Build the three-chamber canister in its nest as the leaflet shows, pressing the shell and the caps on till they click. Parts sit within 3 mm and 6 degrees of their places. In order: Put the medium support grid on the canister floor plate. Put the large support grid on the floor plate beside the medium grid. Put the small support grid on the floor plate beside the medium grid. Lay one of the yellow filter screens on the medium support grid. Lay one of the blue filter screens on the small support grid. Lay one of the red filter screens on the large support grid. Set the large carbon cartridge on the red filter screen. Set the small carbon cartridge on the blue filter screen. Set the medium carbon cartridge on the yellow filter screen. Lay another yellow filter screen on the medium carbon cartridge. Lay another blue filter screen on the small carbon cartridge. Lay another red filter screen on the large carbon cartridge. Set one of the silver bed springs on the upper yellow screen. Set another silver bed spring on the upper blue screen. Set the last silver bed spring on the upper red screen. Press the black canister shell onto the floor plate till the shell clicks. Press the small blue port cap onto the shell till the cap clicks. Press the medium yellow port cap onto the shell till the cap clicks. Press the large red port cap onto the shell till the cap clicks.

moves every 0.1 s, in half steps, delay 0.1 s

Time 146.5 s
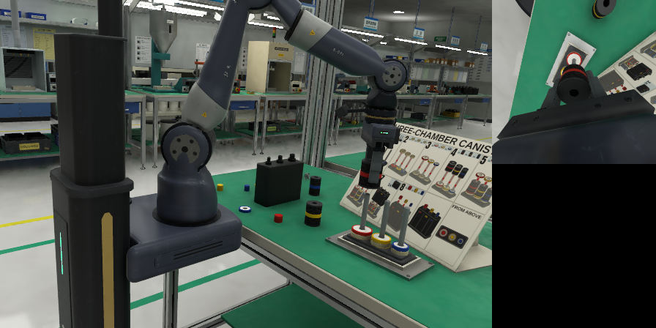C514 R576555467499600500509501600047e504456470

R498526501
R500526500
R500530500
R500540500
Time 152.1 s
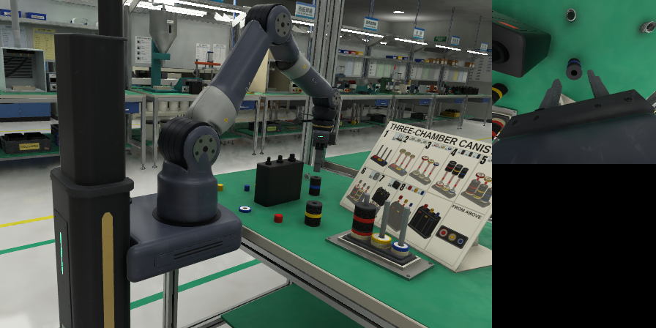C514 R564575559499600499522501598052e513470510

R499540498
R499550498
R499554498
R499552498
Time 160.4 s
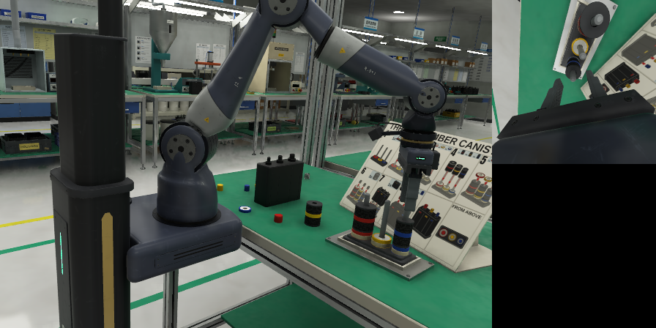C514 R591560449501600499522501598047e517463463

R430488580501508502500
R429498582501508502500
R435508580501506502500
R437518582502506501500
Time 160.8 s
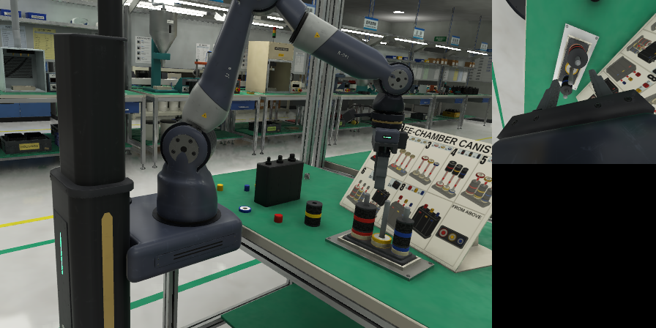C514 R578556465501600499527501596058e504456469

R443530582502506501500
R446540585501506502500
R452546583501504502500
R458548582502504501500
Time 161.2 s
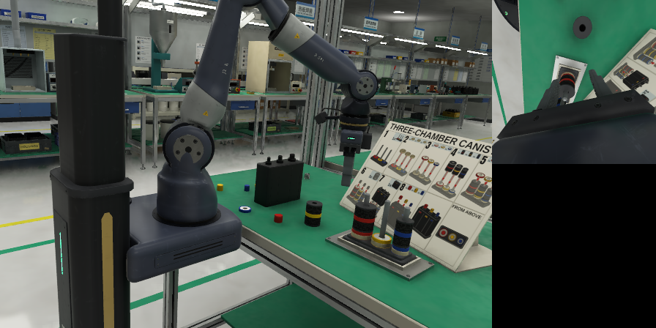C514 R565562483500600499531501595058e497454474

R464546574502504501500
R469540562
R476530545500502500500
R484520530
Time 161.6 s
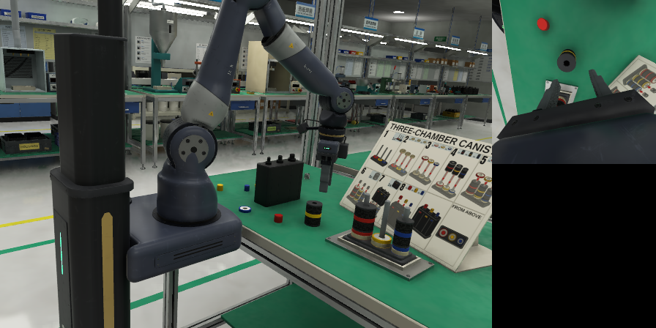C514 R557571498500600499533501594058e499455480

R492508515
R497502503
hold
hold
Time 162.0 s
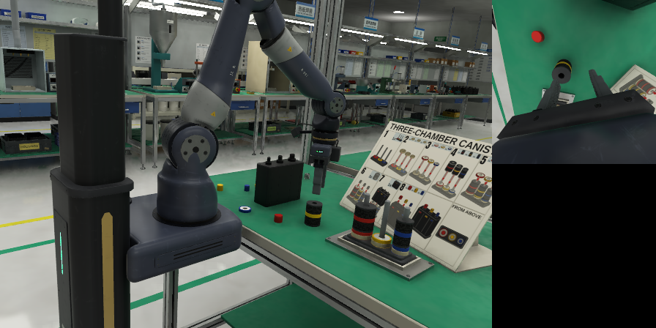C514 R555574502500600499534501594058e500455482

hold
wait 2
R501500498
hold
hold
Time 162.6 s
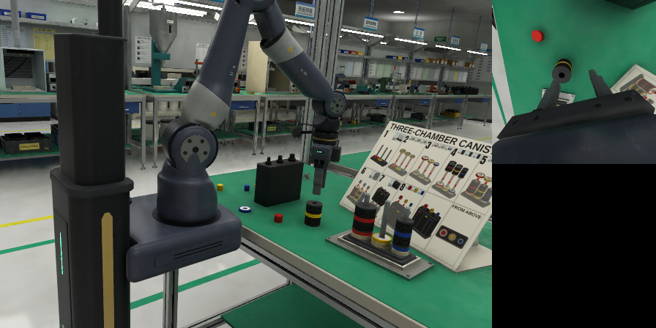C514 R555574502500600499534501594058e500455482

hold
R492498488
R486500475
R484500469
R487498472
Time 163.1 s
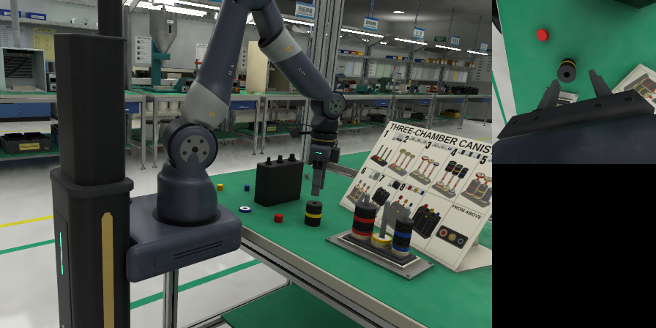C514 R553574499500600499534501594058e499455481

R491498484
R496500493
hold
hold
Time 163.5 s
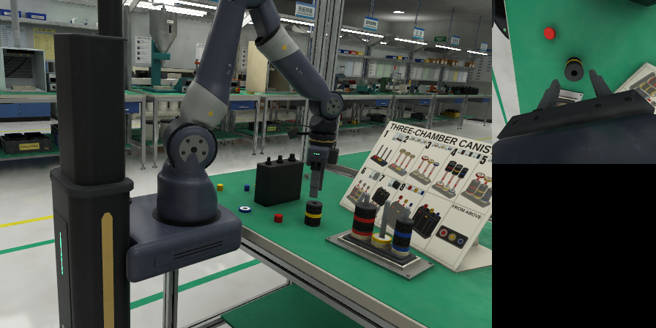C514 R552574496500600499534501594058e497454479

R500512500
R500526500
R499542498
R499552498
R500556500
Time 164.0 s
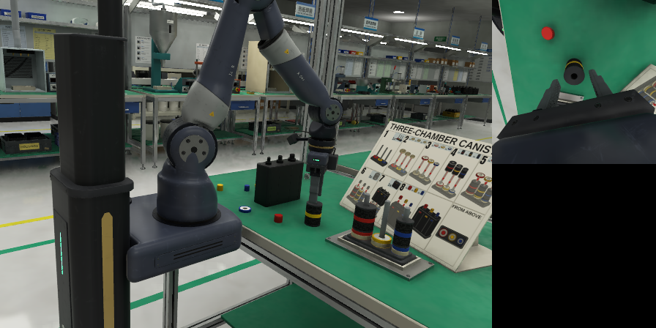C514 R552579496500600499534501594058e501456480

R500552500
R500538500
R499524498
hold
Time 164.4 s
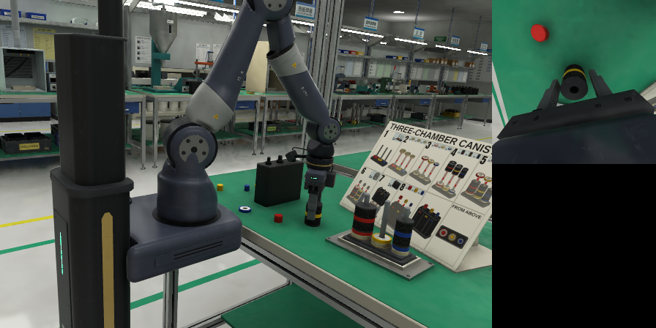C514 R552590496500600499534501594058e511460483

R499502498
R500500500
R500500500502500499474
hold
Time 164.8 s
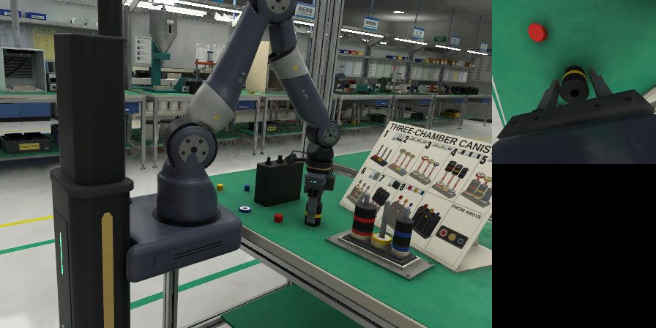C514 R552592496500600499534501594058e512460483

hold
hold
hold
hold
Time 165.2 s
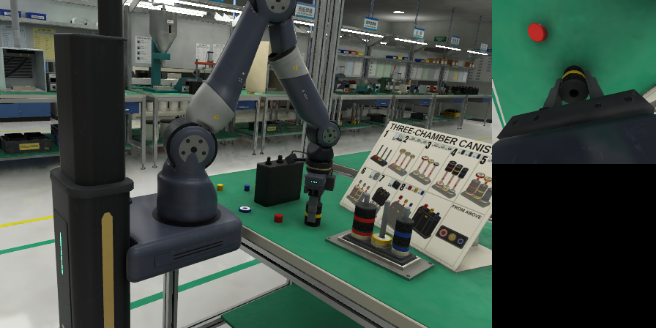C514 R552592496500600500534500594041e512460483

R500492500
R500478500
R505458496
R515438487
R530424476
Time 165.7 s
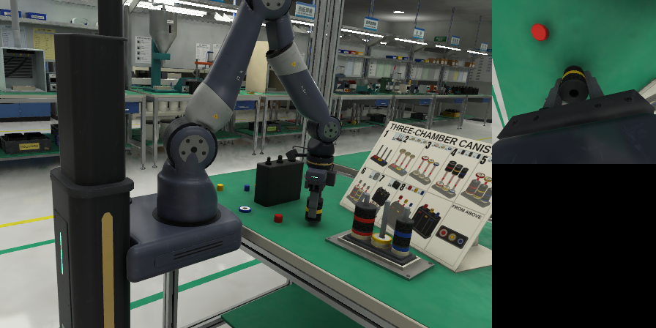C514 R552587496500600500534500594041e508458482

R546416467
R557414460
R560414457498502501500
R559420453
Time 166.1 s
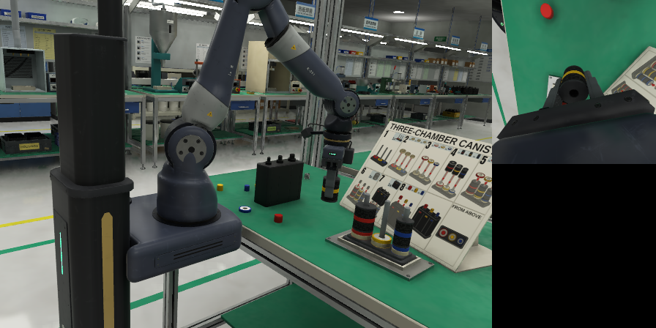C514 R561570489500600500534500594041e500455477

R562424448
R562440435
R557464420
R549488412
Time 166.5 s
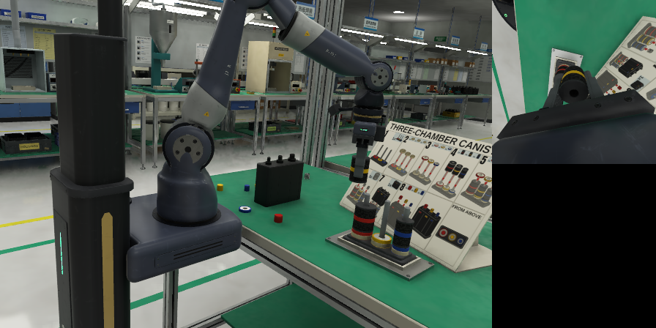C514 R575554478500600500535500594041e501455473

R537504416
R523510432
R515508452500498500500
R508504472
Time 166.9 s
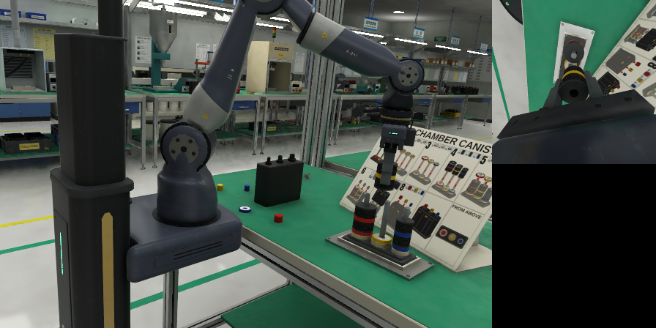C514 R583553461499600500535500594041e508458467

R503502489
hold
R498498501
hold
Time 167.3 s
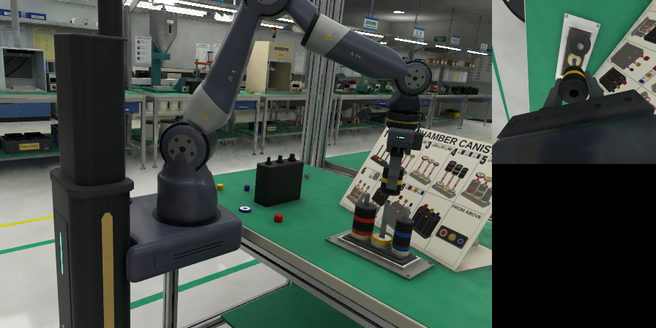C514 R585554457499600500534500594041e510459466

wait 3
R499500502
hold
R498498501
hold
R500500500
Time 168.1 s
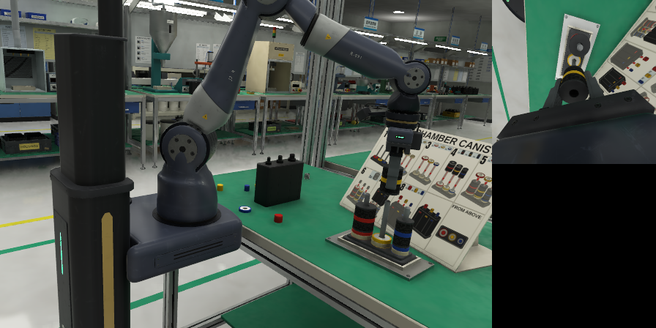C514 R584554457499600500534500594041e510459466

R500508500
R500518500
R499524498
R498526499
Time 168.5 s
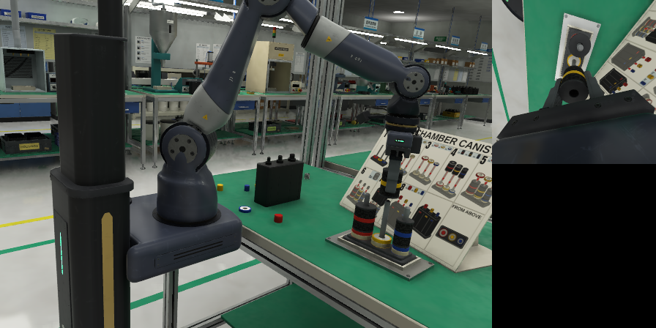C514 R585557457499600500534500594041e511459466

R498526501
R500528500
R500538500
R498550501
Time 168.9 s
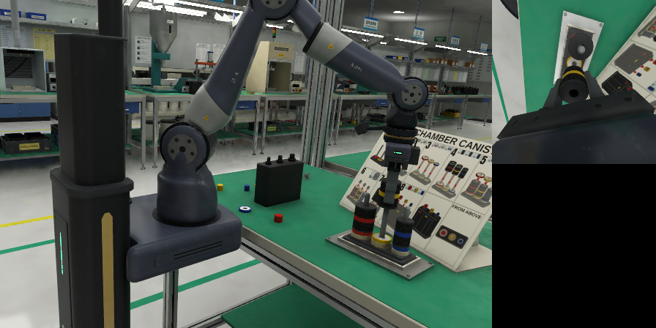C514 R585563457499600500534500594041e513460465

R500560500
R500564500
R498554501
R498538501
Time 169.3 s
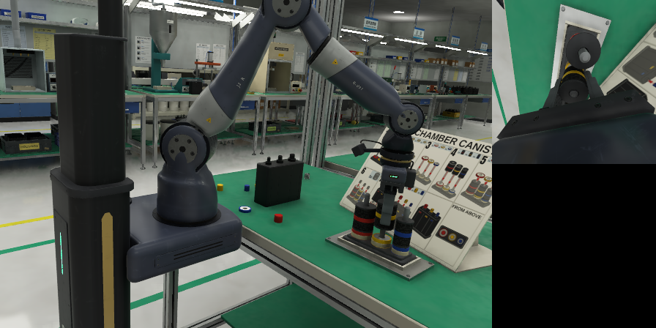C514 R585576457499600500534500594041e520464465

R498522501
R500512500
R500504500
hold
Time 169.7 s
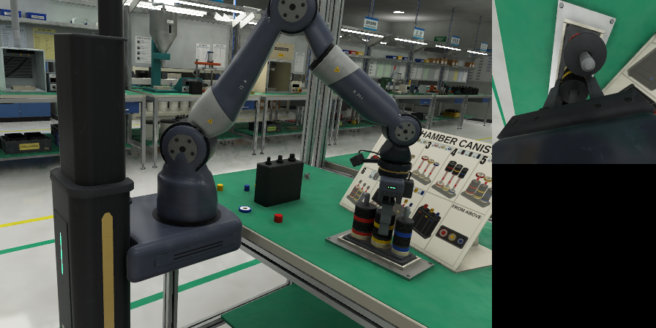C514 R585581457499600500534500594041e523466464

hold
R498498499500500500514
hold
hold
hold
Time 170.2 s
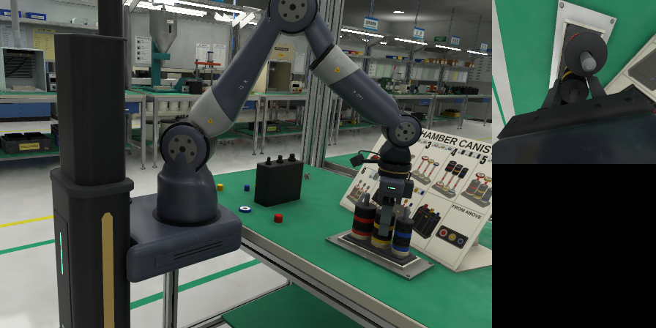C514 R584581457499600500534500594051e523466464

R500498500
R500486500
R498470501
R498448501
